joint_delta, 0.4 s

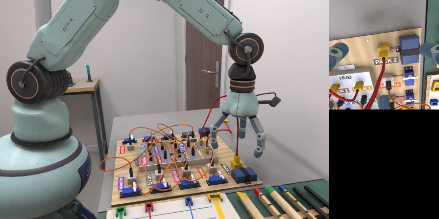R joints 19 32 90 4 50 108, 505 -172 85, 0 0 -100, -62 -78 0, 107, tips 0 -61 147, 53 30 147, -53 31 146. Torso joints 270. Base. Camera 227 -670 367, 15 94 -31, 99 -17 -4

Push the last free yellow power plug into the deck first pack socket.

R503444459496598504501t500499500i500500500m500500500 B500500500
